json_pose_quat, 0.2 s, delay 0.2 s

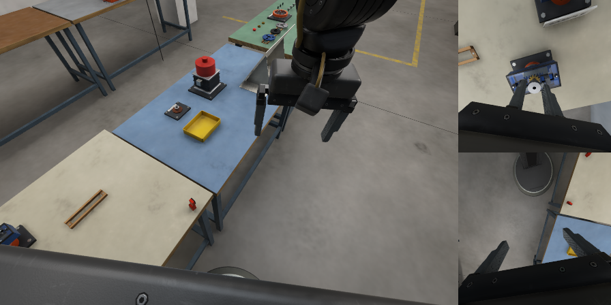R 379 -75 493, 0 0 -100, 0 100 0, 110. L 176 777 116, 0 0 -100, -59 81 0, 31. Camera 123 9 761, 59 7 -81, 12 -99 0
{"right": {"position": [0.379, -0.075, 0.493], "rotation": [0.000, 0.000, -1.000, 0.000], "gripper": 0.110}, "left": {"position": [0.176, 0.777, 0.116], "rotation": [0.001, -0.310, 0.951, 0.002], "gripper": 0.031}}

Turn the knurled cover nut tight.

{"right": {"rotation": [0.000, -0.001, -1.000, 0.000]}, "left": {"rotation": [-0.001, -0.592, 0.806, 0.001], "gripper": 0.016}}
